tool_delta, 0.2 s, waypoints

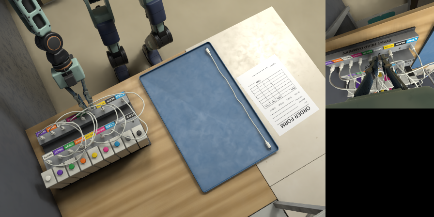R -282 1063 305, 27 82 -51, 89 -1 46, 12. Base. Camera 1160, 0 96 26, 100 0 0

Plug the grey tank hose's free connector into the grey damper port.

R489500509500500500488 B500500500
